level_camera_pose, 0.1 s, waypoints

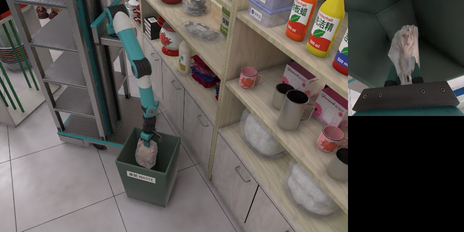R -153 1391 1180, -8 99 -11, -48 -14 -86, 21. Camera 1821, 0 70 71, 100 0 0
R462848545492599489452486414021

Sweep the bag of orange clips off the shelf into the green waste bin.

R462858545492599489451486414015
